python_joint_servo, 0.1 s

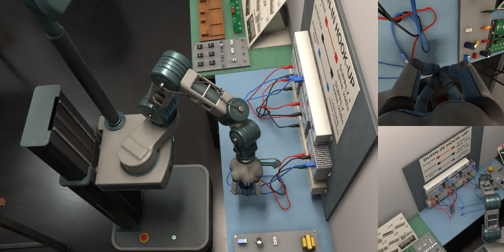R joints -52 79 16 111 25 41 93, 455 -151 116, -2 -35 -94, -75 -61 25, 6, tips 0 -16 154, 9 0 151, 0 8 150, -15 0 154. Torso joints 529. Base. Camera 469 -579 1377, -15 48 -87, 99 3 -16
arm.servo_j([-0.910, 1.386, 0.286, 1.938, 0.441, 0.715, 1.620])
arm.gripper.move(0.006)
arm.move_thumb(0.000, -0.016, 0.154)
arm.move_index(0.009, 0.000, 0.151)
arm.move_middle(0.000, 0.008, 0.150)
arm.move_ring(-0.015, 0.000, 0.154)
torso.move(0.529)
base.move(0.000, 0.000, 0.000)

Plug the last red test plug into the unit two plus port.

arm.servo_j([-0.960, 1.455, 0.129, 2.062, 0.286, 0.633, 1.300])
arm.gripper.move(0.000)
arm.move_thumb(0.000, 0.005, 0.140)
arm.move_index(-0.018, 0.000, 0.129)
arm.move_middle(0.000, -0.018, 0.128)
arm.move_ring(0.017, -0.001, 0.129)
